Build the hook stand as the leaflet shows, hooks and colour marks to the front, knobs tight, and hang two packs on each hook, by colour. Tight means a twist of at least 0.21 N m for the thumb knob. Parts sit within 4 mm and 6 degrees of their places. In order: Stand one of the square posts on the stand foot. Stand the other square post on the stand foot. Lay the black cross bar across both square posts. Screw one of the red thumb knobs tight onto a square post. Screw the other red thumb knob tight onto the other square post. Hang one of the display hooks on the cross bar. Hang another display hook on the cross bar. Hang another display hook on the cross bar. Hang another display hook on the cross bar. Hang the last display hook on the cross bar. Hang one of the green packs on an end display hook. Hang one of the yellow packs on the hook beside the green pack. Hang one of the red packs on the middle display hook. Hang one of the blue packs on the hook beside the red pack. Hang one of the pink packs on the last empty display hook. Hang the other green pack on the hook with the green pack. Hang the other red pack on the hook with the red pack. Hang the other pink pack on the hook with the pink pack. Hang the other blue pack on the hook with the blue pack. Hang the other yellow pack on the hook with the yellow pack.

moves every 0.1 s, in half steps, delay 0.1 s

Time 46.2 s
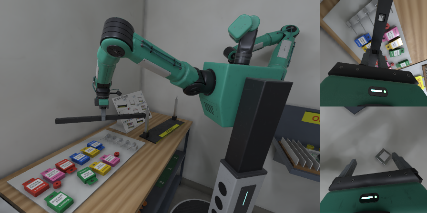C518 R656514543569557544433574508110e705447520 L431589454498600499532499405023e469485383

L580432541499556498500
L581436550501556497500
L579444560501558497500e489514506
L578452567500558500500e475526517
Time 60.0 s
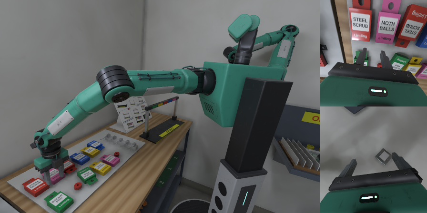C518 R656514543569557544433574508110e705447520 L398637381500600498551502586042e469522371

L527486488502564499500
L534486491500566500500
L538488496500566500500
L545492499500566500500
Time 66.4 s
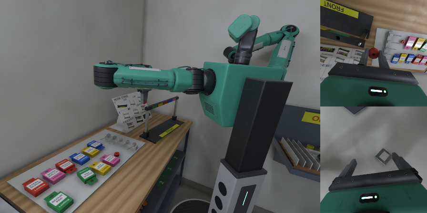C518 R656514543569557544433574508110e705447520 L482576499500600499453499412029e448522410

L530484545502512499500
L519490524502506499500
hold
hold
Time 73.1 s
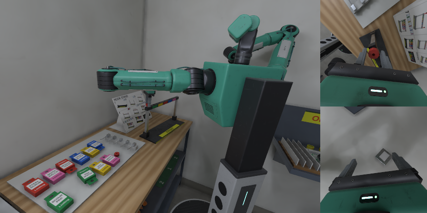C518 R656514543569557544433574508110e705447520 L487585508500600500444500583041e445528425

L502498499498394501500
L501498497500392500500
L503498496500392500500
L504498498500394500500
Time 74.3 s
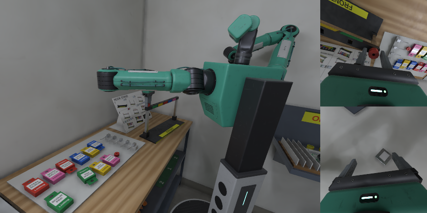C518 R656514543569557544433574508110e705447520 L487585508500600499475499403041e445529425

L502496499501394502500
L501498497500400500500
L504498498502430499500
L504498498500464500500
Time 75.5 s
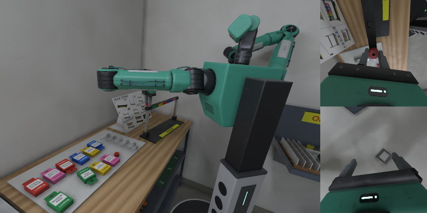C518 R656514543569557544433574508110e705447520 L487585508500600499564500423030e445528426

L504498498500566500500
L504498498500596500500
L503498496500606500500
L501498497499608498500
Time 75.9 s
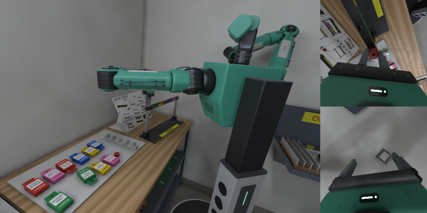C518 R656514543569557544433574508110e705447520 L487585508499600499526500404030e445528426

L502498499499608498500
L504498498500606500500
L504498498500606500500
L504498498500608500500
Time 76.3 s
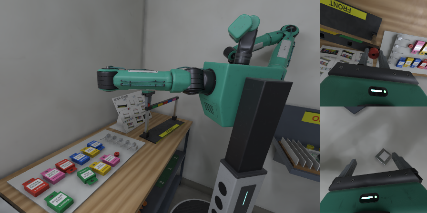C518 R656514543569557544433574508110e705447520 L487585508500600500440500420030e445528425

L504498498500608500500
L504498498500608500500
L502498499500608500500e497494504
L502498499500606500500
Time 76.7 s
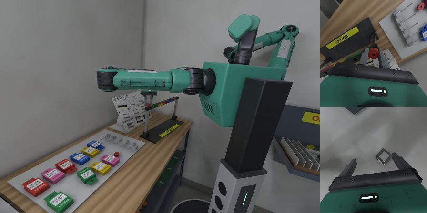C518 R656514543569557544433574508110e705447520 L487585508500600500401500488030e445528425

L504498498500606500500
L504498498500608500500
L504498498500608500500
L504498498500608500500
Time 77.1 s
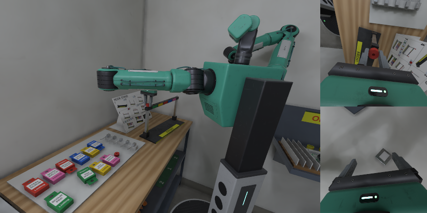C518 R656514543569557544433574508110e705447520 L487585508500600499417500555030e445528425

L504498498500608500500
L504498498500606500500
L502498499500606500500
L502498499500608500500
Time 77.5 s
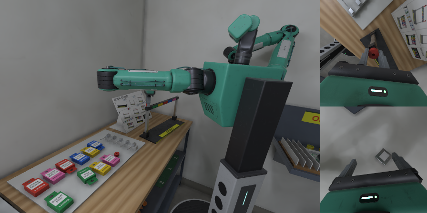C518 R656514543569557544433574508110e705447520 L487585508500600499482501598030e445528425

L504498498500608500500
L504498498500606500500
L504498498500606500500
L504498498500608500500
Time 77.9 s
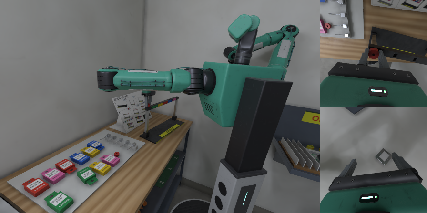C518 R656514543569557544433574508110e705447520 L487585508500600499567501575030e445529425

L504498498500608500500e497494504
L502498499500608500500
L501498497500606500500
L503498496500582500500
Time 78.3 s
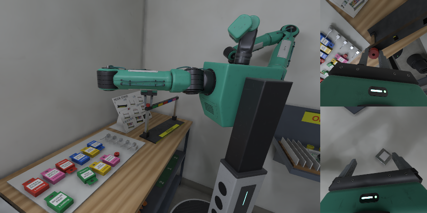C518 R656514543569557544433574508110e705447520 L487585508500600499599500513030e445528426

L504498498500540500500
hold
L502498499500502500500
hold
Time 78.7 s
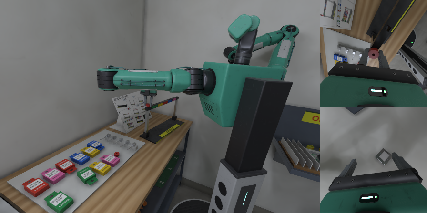C518 R656514543569557544433574508110e705447520 L487585508500600499597500476030e445528425

hold
L504498498500500500511
hold
hold
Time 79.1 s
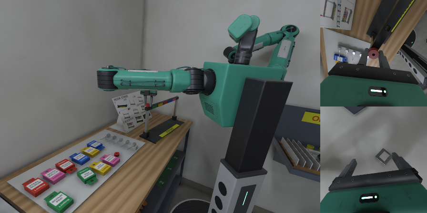C518 R656514543569557544433574508110e705447520 L487585508500600499597500475041e445528425

hold
L501498497500476500500
L501498497500432500500
L504498498500404500500
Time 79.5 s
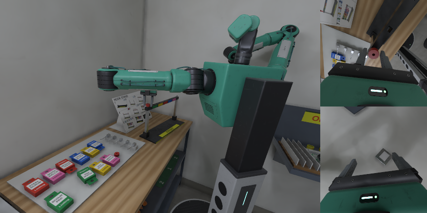C518 R656514543569557544433574508110e705447520 L487585508500600499600500498041e445528425

L504498498501396502500
L504498498501394502500
L502496499500394500500
L502496499500394500500
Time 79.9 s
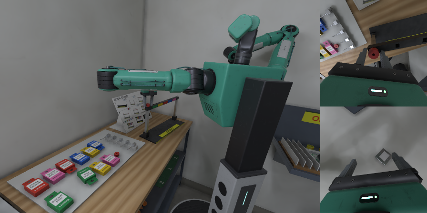C518 R656514543569557544433574508110e705447520 L487585508500600499572500569041e445528425

L504498498500394500500
L504498498500396500500
L504498498500394500500
L502498499500394500500e498494505
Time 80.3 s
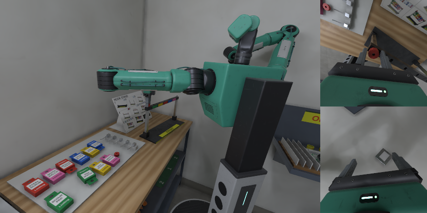C518 R656514543569557544433574508110e705447520 L487585508500600499510501599041e445528425

L502498499500394500500
L501498497501394502500
L503498496498396501500
L504496498500394500500
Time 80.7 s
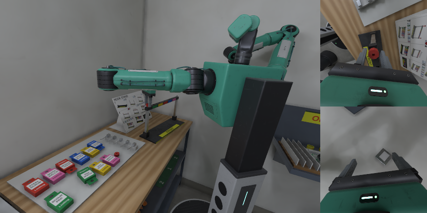C518 R656514543569557544433574508110e705447520 L487585508500600499429500570041e445528425

L504498498500394500500
L504498498500394500500
L502498499500394500500
L502498499500394500500
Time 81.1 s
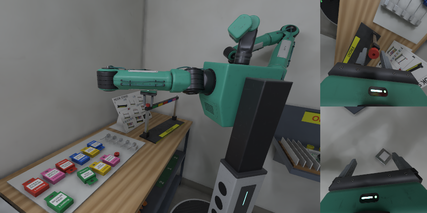C518 R656514543569557544433574508110e705447520 L487585508500600499400500498041e445528425

L504498498500394500500
L504498498500394500500
L504498498501394502500
L502498499501394502500
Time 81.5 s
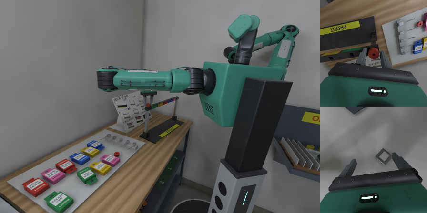C518 R656514543569557544433574508110e705447520 L487585508500600499425500434041e445528425

L502498499500394500500
L504498498500394500500
L504498498500394500500e497494504
L504498498500396500500
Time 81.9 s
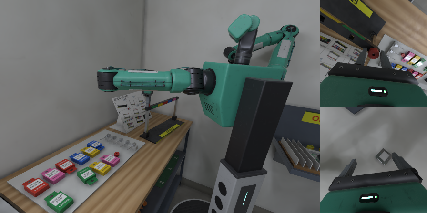C518 R656514543569557544433574508110e705447520 L487585508500600499495499400041e445529425

L502496499501394502500
L503498496500414500500
L503498496502450499500
L502498499500478500500
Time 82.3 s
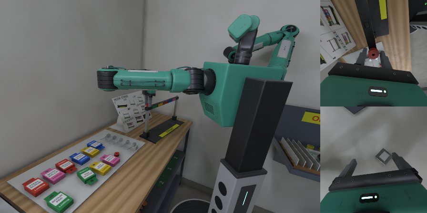C518 R656514543569557544433574508110e705447520 L487585508500600499561499421041e445528425

hold
L502498499501498502500
hold
L504498498500500500485
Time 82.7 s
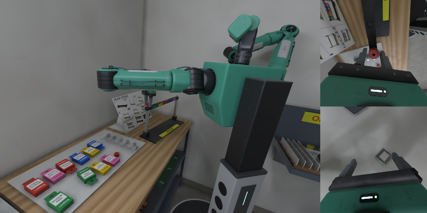C518 R656514543569557544433574508110e705447520 L487585508500600499564500423041e445528425

hold
hold
hold
L504498498500524500500
L503498496500568500500
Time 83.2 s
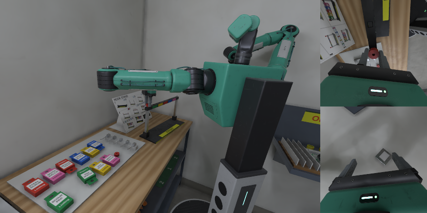C518 R656514543569557544433574508110e705447520 L487585508500600499562500422031e445528425

L503498496500598500500
L502498499500606500500
L502498499500606500500
L504498498500606500500
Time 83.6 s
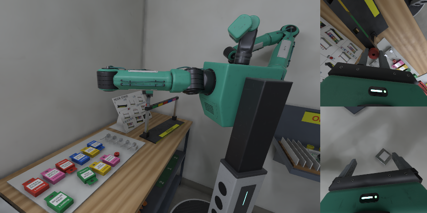C518 R656514543569557544433574508110e705447520 L487585508500600500496500400031e445528425

L504498498500608500500
L504498498500608500500
L502498499500608500500
L504498498500608500500
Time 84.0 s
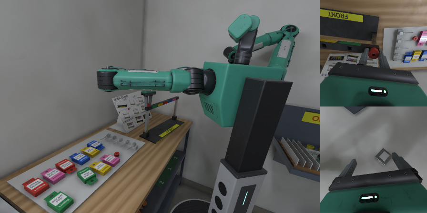C518 R656514543569557544433574508110e705447520 L487585508500600500425500433031e445528425

L504498498500606500500e499496507
L504498498500608500500
L502498499500608500500
L502498499500608500500
